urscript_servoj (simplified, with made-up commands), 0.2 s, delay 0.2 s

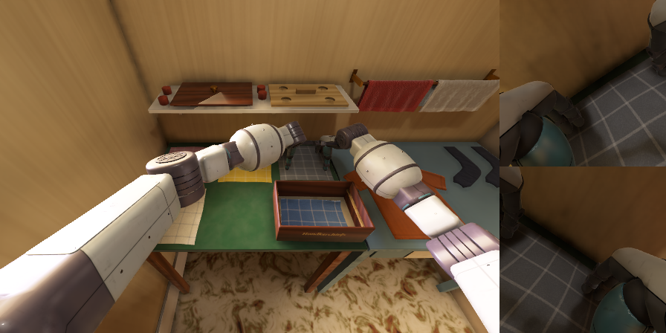R joints 63 37 -38 73 38 -58 20, 882 -362 28, 0 0 -100, 100 0 0, 102, tips 21 -3 153, 30 119 155, 6 119 154. L joints 87 0 -82 54 32 -63 65, 887 -181 30, 0 0 -100, -100 0 0, 102, tips 21 4 153, 30 -119 155, 6 -119 154. Torso joints 495. Base. Head 0 46. Camera 187 0 683, 70 0 -72, 0 -100 0
right: servoj([1.0917, 0.6533, -0.6618, 1.2773, 0.6639, -1.0198, 0.3498])
right: rq_move(37)
right: set_thumb([0.021, -0.003, 0.153])
right: set_index([0.030, 0.119, 0.155])
right: set_middle([0.006, 0.119, 0.154])
left: servoj([1.5126, -0.0021, -1.4395, 0.9478, 0.5577, -1.0950, 1.1403])
left: rq_move(37)
left: set_thumb([0.021, 0.004, 0.153])
left: set_index([0.030, -0.119, 0.155])
left: set_middle([0.006, -0.119, 0.154])
set_torso([0.495])
set_base([0.000, 0.000, 0.0000])
set_head([-0.0016, 0.7981])

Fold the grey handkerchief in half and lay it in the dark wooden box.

right: servoj([1.0967, 0.6577, -0.6831, 1.2578, 0.6737, -0.9942, 0.3506])
right: rq_move(38)
right: set_index([0.030, 0.118, 0.155])
left: servoj([1.5044, -0.0187, -1.4405, 0.9137, 0.5500, -1.0741, 1.1363])
left: rq_move(36)
left: set_thumb([0.021, 0.003, 0.153])
set_base([0.000, 0.000, -0.0002])
